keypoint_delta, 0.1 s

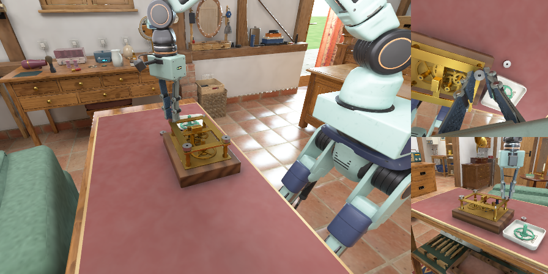R -112 292 633, 0 100 1, -80 -1 60, 22. Base. Camera 428, -1 52 86, 100 1 0

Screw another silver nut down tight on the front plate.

R499501499481500494521500507 B500500500
